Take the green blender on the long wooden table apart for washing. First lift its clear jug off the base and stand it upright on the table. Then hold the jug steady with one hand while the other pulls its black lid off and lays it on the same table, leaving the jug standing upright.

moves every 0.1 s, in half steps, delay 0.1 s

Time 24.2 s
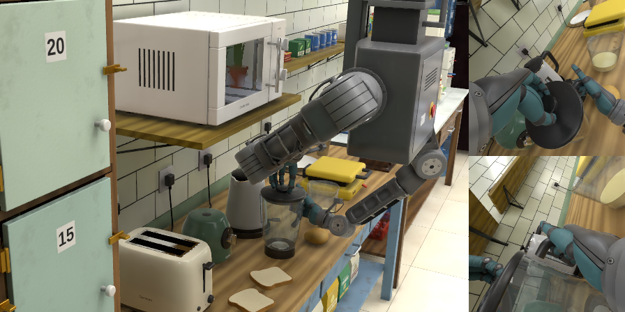C518 R550701755402479505502512599000t564596580i523540557m505543552r488543555e654647712 L547683735501600500544499410044t514483624i521425625m503423625r488427622e520626630

Lm501509498
hold
L495508495
L497500495
L497490496
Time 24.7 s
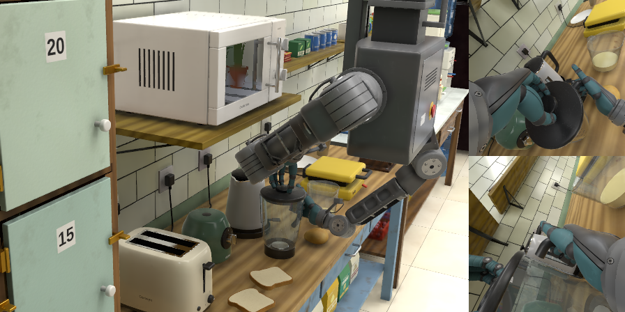C518 R550701755402478505502512599000t564596580i523540557m505543552r488543555e654647712 L547683735501600499545499411044t514483624i521426625m504423625r488429622e520626630

L498476498e488488500
L496460499
L498448500
L500456498t503472493m500511497r500503499
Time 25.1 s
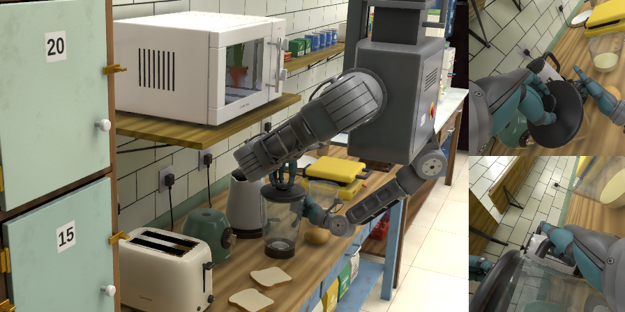C518 R550701755402478505503512599000t564596580i523540557m505543552r488543555e654647712 L546679735500600500545500411044t514482624i521425625m504422626r488429622e518624630

L502466498
L500478498
L500488498
hold
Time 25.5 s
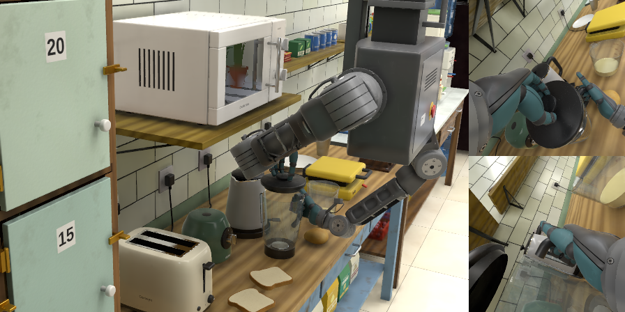C518 R550701755403478505502512599000t564596580i523540557m505543552r488543555e654647712 L546672735500600500545500411044t515482624i521425625m503423625r487430621e517622630

L500500498
hold
Lt501473493i500514497m501510497r500501500
L494502491t500476494i500513497m501509497
L484502483500498500500t500478495i500512498m501509498
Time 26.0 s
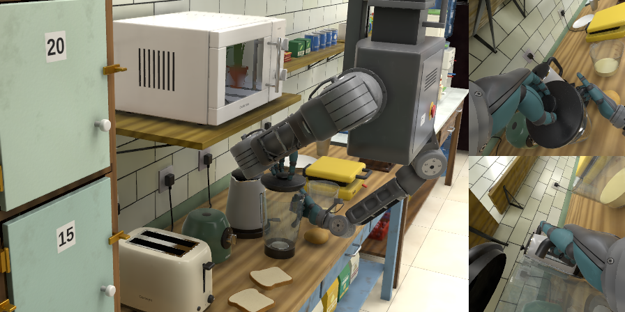C518 R550701755402478505502512599000t564596580i523540557m505543552r488543555e654647712 L546671734500600500545500411044t515482624i521425625m504423625r487430621e516622630

L469504467500496500500t500479496i499511498m500508498r501500500
L457506456500494500500t500480496i499510498e465502456
L439510439500490500500t500481496e455502439
L428510426500490500500t501482496i499509498r500501500e453504426
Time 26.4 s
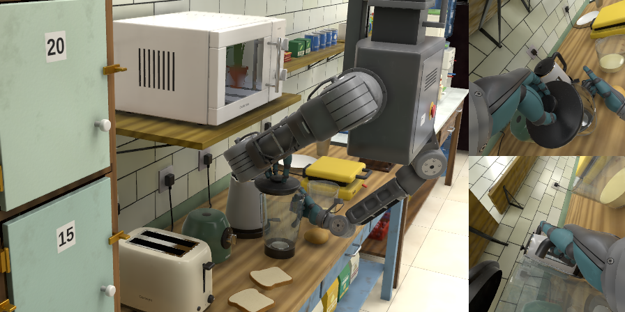C518 R550701755402478505502512599000t564596580i523540557m505543552r488543555e654647712 L540672728500600500548500412044t514483624i521425625m504422625r488429621e512623625

L423512419500488500500m501508498e453506416
L423510417500488500500e457502415
L421510420500488500500t501482497e461496414
L421510420498488500500
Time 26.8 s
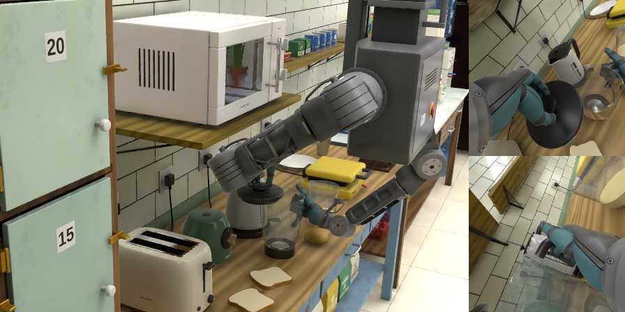C518 R550701755402478505502512599000t564596580i523540557m505543552r488543555e654647712 L525674712500600501555501416045t514483624i521425625m504423625r488429621e503624609

L421516420498488500500
L423520419498488500500
L426532423500488500500e486494417
L431548428500486498500e492496426
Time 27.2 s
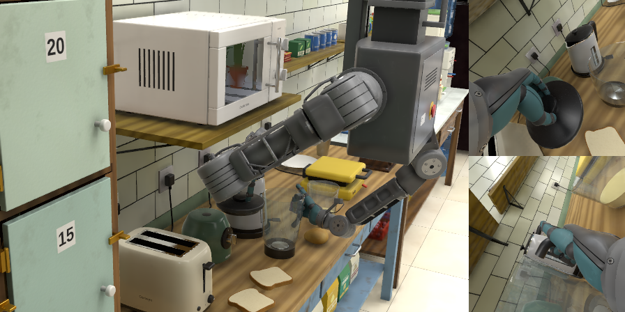C518 R550701755402478505502512599000t564596580i523540557m505543552r488543555e654647712 L509677696500600500562500421045t514483624i521425625m504423625r488429621e498623591

L439568439500486498500
L449582449498486500500
L464596460498486502500
L474604471500488500500e525530491
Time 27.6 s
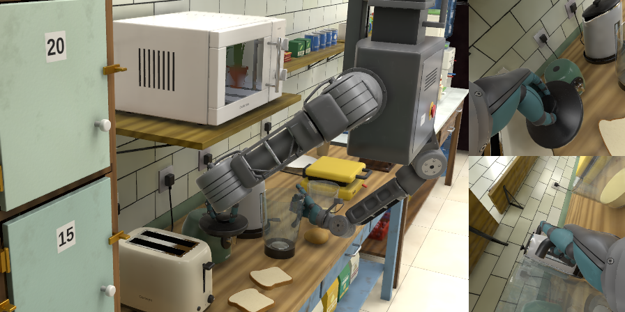C518 R550701755402478505502512599000t564596580i523540557m505543552r488543555e654647712 L498691685500600500569500427045t514483624i521425625m504423625r488429621e498624579

L482610479500488500500e527532503
L485608485500488500500e531534512
L491604487500488500500e534538518
L491596487500490500500e532534518
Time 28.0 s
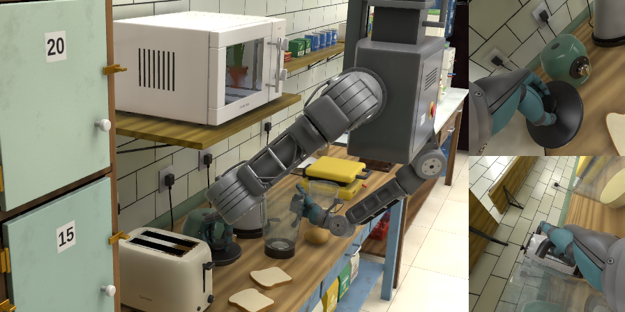C518 R550701755402478505502512599000t564596580i523540557m505543552r488543555e654647712 L494713681500600500575499434045t514483624i521425625m504423625r488429621e503630579

L492578491500494502500e526528519
L495560495500496502500e522520516
L497542496
L500532498
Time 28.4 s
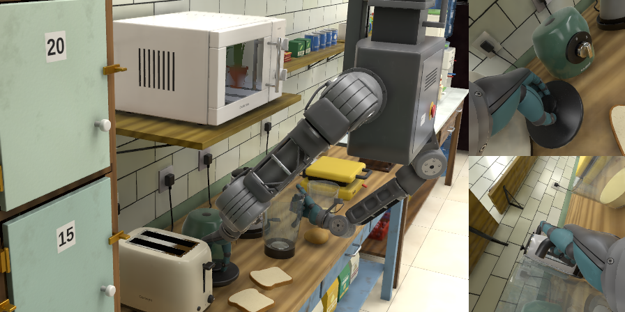C518 R550701755402478505502512599000t564596580i523540557m505543552r488543555e654647712 L493728679500600500578500437045t514483624i521425625m504423625r488429621e509636583

L500524498
L502516498
L500508498
Lt501482497i500508499r500499500
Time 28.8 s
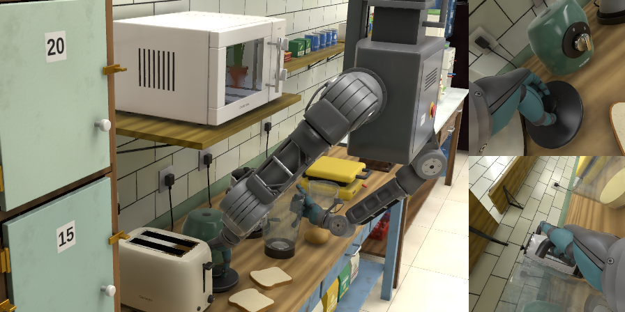C518 R550701755402478505502512599000t564596580i523540557m505543552r488543555e654647712 L493732679500600500578500437045t514483624i521425625m504423625r488430621e511638585

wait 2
R501504496 L499502496r500502500
R502504498500500500500i500502496m500503497r500501497 L499500496500500500500t501487498i500506499m500505499r500502500
R502504500i499501509m500499510r500499509 Lt500496500i500502500m500502500r500501500
Ri499511532m500505536r500508534 Lt500501500i500499500m500499500r500498500
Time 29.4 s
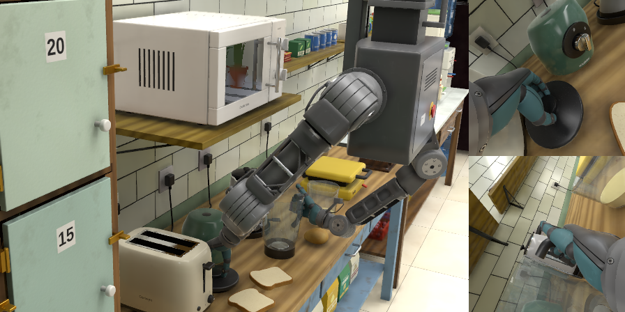C518 R550701755402478505502512599000t564596580i523540557m505543551r488543555e654647712 L493732679500600500578500437045t514483624i522425625m504423625r488430622e511638584

R502504498i500534544m499531556r499531548 Lt500503500i500497500m500497500r500495500
Ri500543538m499545549r497535539 Lt500505500i500495500m500495500r500493500
Ri500534518m499538525r498530519 Lt501516500i500483500m500484500r500482500
Ri502515505m500518506 Li499486500m500488500r500482500
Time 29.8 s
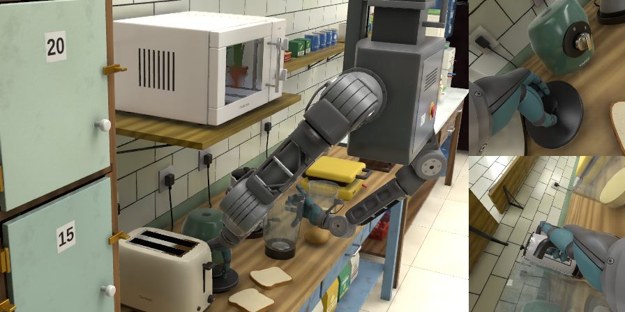C518 R550701755402478505502512599000t564596580i522566600m505565605r486565601e654647712 L493732679500600500578500437051t514486624i522422625m504420625r488425622e511638584

Ri501503500m500505501 Lt501509500i499490500m500491500
Lm500497500
Ri500499500m500501500 Lm500499500
Lt500499500
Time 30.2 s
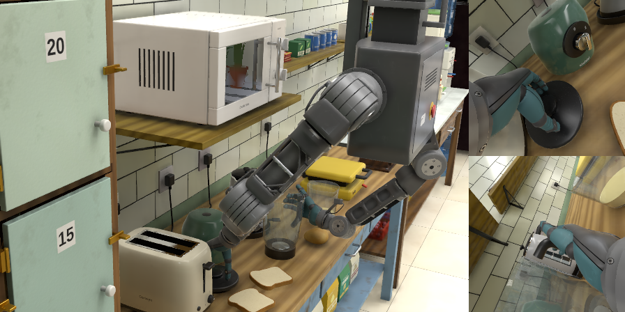C518 R550701755402478505502512599000t564596580i523581605m504584611r487578606e654647712 L493732679500600500578500437077t515500624i521408625m504407625r488407622e511638584

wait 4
L500500502
hold
hold
hold
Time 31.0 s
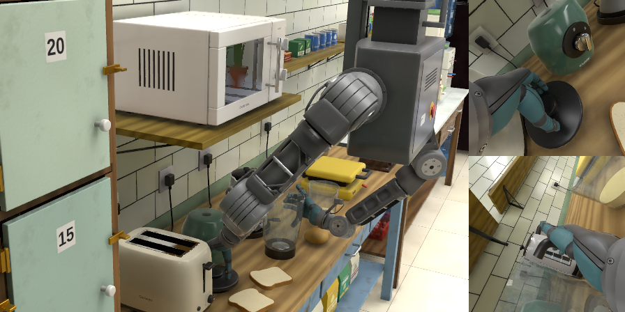C518 R550701755402478505502512599000t564596580i523580605m504584611r487578606e654647712 L493732679500600500578500437077t515499624i521408625m504407625r488407622e511638584

R509502504 L500490500
R520504508 L500476500
R537506513 L502458500
R547504513 L506444499e480480480
R562496514 L513430493e476476472
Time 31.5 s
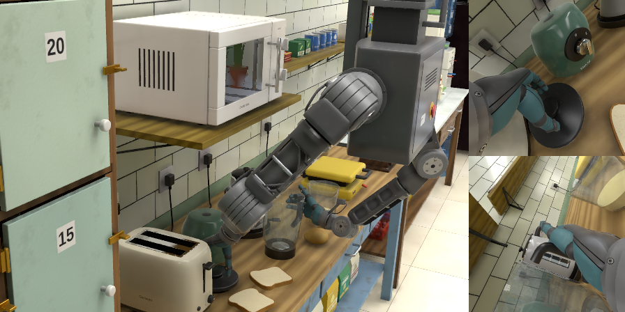C518 R553702756403478505502512599000t564596580i523580605m504584611r487578606e655646713 L493727679500600500578500437077t515499624i521408625m504407625r488407622e510637583

R570484513 L520422488e477476468
R576476512 L526420485e479478465
R575472510e556456515 L528420486e482478469
R564458506e556452515 L524422487e485480474
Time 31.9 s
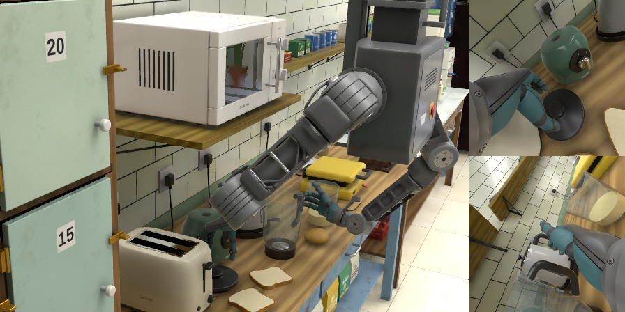C518 R567699759402479505502512599000t564596580i523580605m504584611r487578606e664640715 L497713677500600500578500437077t515499624i521408625m504407625r488407622e505632577

R550446504e553448512 L522428489e487482478
R531450500e542458508 L516448491e491486485
R516466501e525472505 L511468494
R506482499e513488502 L504484497
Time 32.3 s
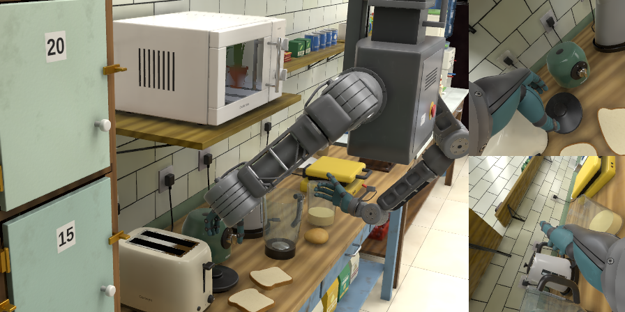C518 R577690759402479505502512599000t564596580i523580605m504584611r487578606e675631717 L501699675500600500578500437077t515499624i521408625m504407625r488407622e503629572

Re504496499 L502494500
R500500500
hold
hold
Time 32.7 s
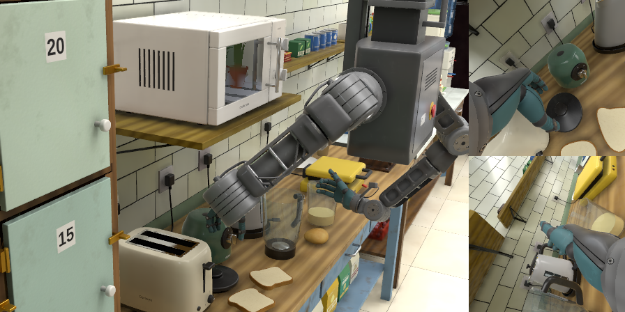C518 R578688759402478505502512599000t564596580i523580605m504584611r487578606e676629718 L502697675500600500578500437077t515499624i521408625m504407625r488407622e502628572

hold
hold
hold
hold
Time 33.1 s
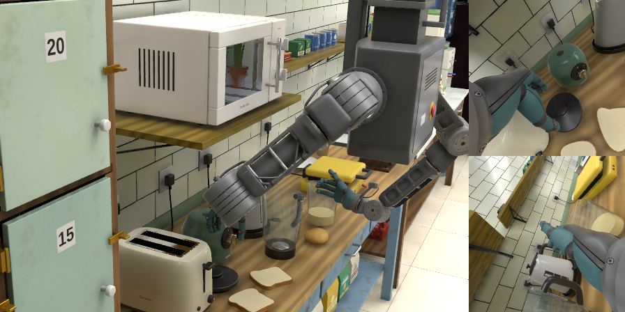C518 R578688759402478505502512599000t564596580i523580605m504584611r487578606e676629718 L502697675500600500578500437077t515499624i521408625m504407625r488407622e502628572

hold
hold
hold
hold
